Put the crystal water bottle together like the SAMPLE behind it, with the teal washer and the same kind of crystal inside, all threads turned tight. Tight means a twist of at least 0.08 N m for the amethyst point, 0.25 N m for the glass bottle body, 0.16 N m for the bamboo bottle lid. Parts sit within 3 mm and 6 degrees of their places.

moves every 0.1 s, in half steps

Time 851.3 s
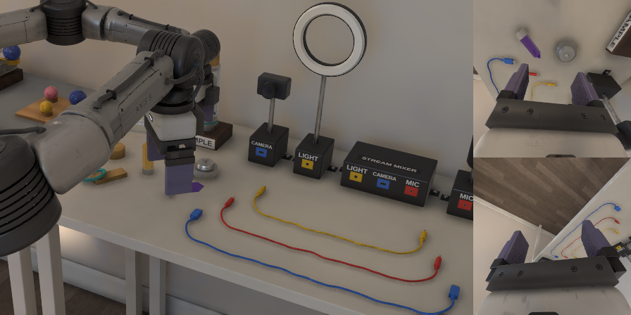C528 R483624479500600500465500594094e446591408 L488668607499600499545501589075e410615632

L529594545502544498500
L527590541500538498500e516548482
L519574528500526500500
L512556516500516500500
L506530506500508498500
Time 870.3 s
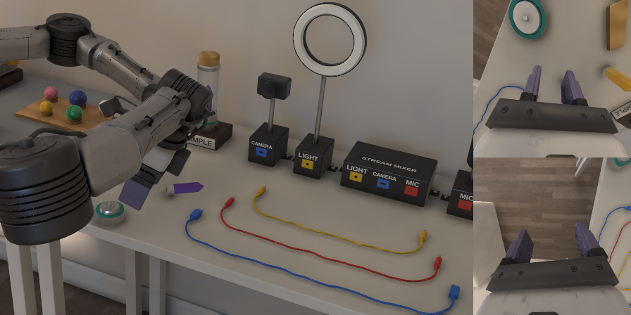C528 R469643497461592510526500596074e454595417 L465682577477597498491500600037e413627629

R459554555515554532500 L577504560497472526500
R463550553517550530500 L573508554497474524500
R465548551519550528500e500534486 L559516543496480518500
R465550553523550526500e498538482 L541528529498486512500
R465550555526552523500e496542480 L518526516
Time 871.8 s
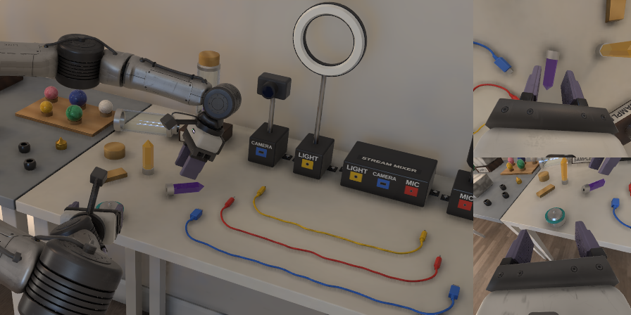C528 R444681537504526596600500496074e460633421 L483686591459590487470500595037e422632612

R487560556524536495500
R495558552516526496500
R503548542
R507528524502504500500
R504512508
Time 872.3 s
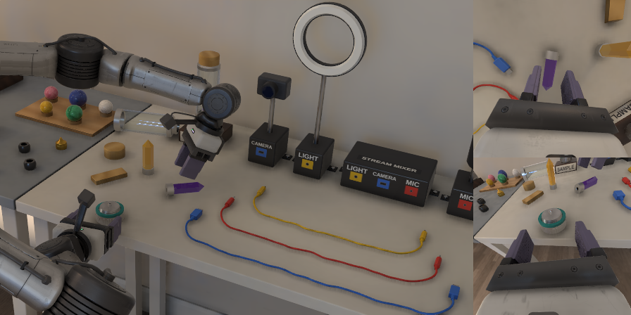C528 R443693549523514596597500477074e461653435 L482686591459590487470500595037e422632612

hold
R500500500
hold
R504502514 L502516500
R507504530e511502534 L502536500
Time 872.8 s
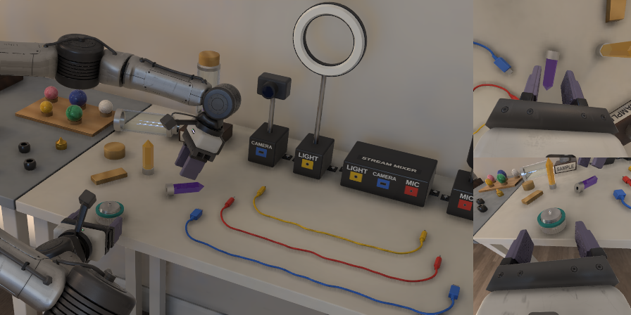C528 R443694549523514596597500477074e461654437 L483686591459590487470500595037e422633612

R507506538e513502542 L502546498
R507504536 L500542500
R509502532500500498500 L500534500
R509500530 L500526500
R507500530 L500514500
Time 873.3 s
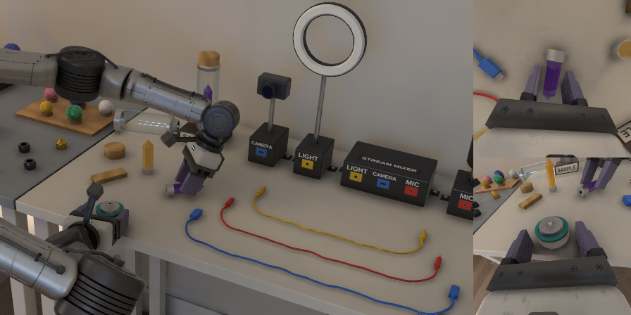C528 R445695558523514596597499477074e463655446 L483697591459590487470500595037e423638608

R507500530
R504500522
hold
hold
R500500498500500500480 L500500498500500500463
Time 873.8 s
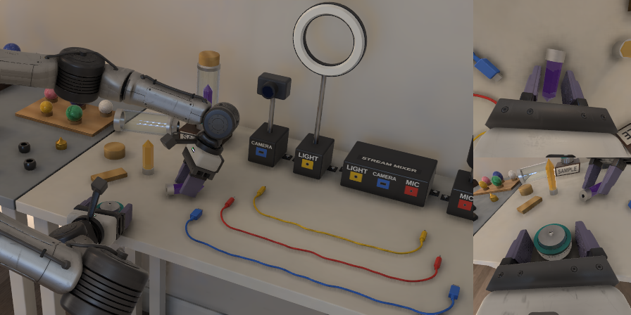C528 R446695563523514596597499477074e464655450 L483698591459590487470500595037e423639608

hold
hold
hold
hold
hold
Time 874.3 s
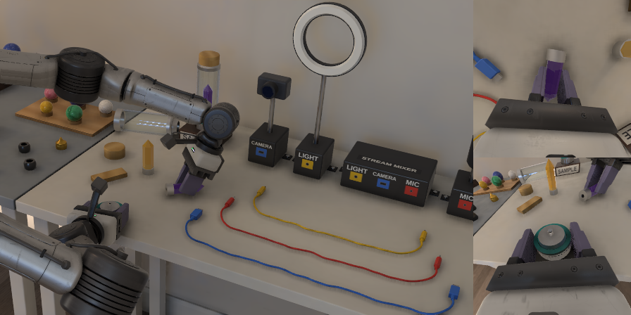C528 R446695563523514596597499477058e464655450 L483698591459590487470500595022e423639608

hold
R500500500500500500494
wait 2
L496480496502510492500e491476530
L488460492504522482500
L482456490505534472500
L476466487503542466500
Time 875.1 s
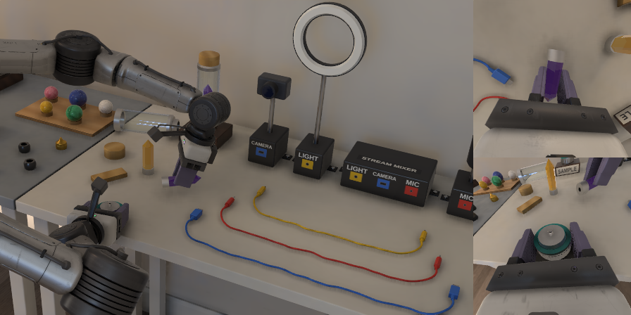C528 R446695563523514596597499477058e464655450 L480691589472596497488500599022e419632618

L474476481501548464500
L474478479499550462500
L476482477495550462500
L476482477491550462500e457486557
L474484477487548464500e457494553
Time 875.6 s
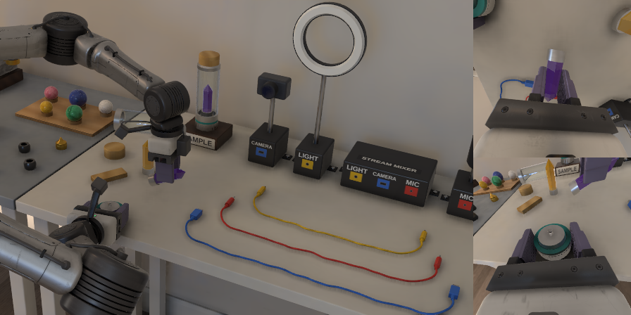C528 R446695563523514596597499477058e464655450 L474687584503600500528500596022e409627634

L473482475485548466500e457500549
L471484473481548466500e455508547
L471482473479548468500
L471482473475548473500
L471482473473548475500
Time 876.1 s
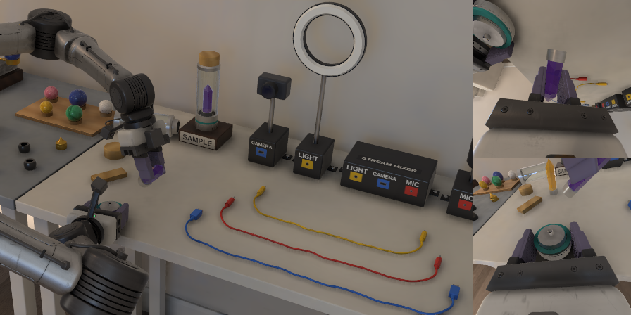C528 R446695563523514596597499477058e464655450 L466682576528592472570500572022e397629646

L471482473471546475500
L469482473472544477500
L469480473470544481500
L469480473470544485500
L469482475470544487500
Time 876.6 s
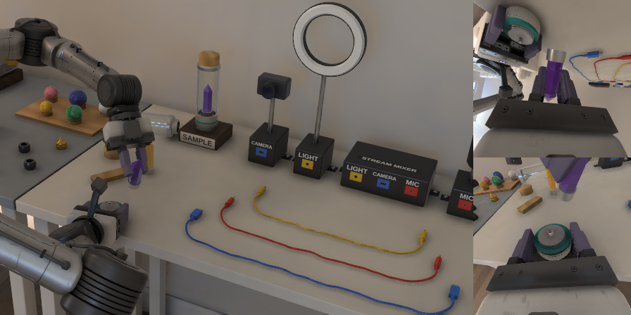C528 R446695563523514596597499477058e464655450 L459677570527577442591500542022e387637652

L467482475468544489500
L467484475468542493500
L466484477468542495500e490540494
L466488477468542497500
L468492479468540499500
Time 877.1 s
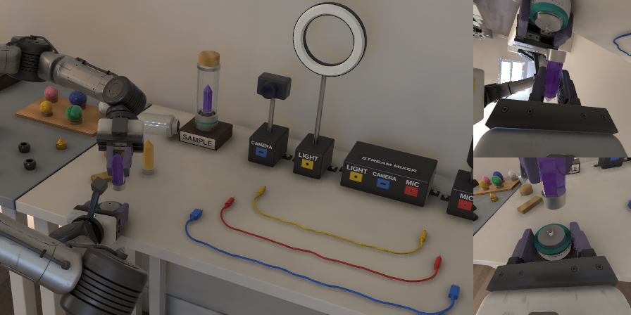C528 R446695563523514596597499477058e464655450 L449673563501552415600500501022e383648652

L472504481472534501500
L480514486478526500500
L488512492488514500500
hold
hold
hold
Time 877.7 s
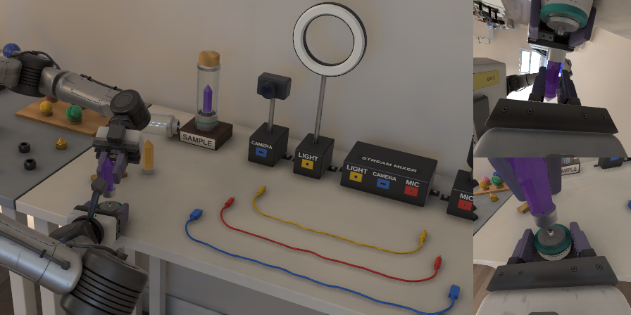C528 R446695563523514596597499477058e464655450 L445675560487541409599500486022e383656648

L502516500
L502530500502500500500
L500530500
L500520500
L500514500
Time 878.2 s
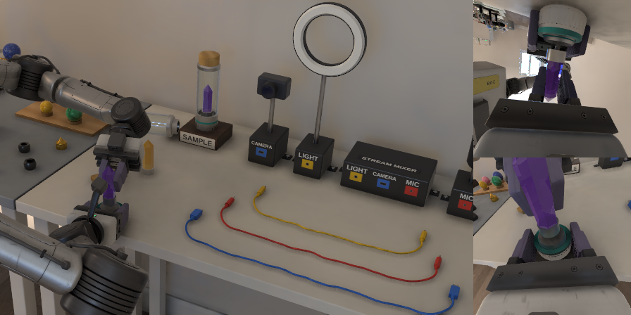C528 R446695563523514596597499477058e464655450 L445679560487541410599500486022e383659647

L500512500
hold
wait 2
L500502500500500500515
Le504492502
hold
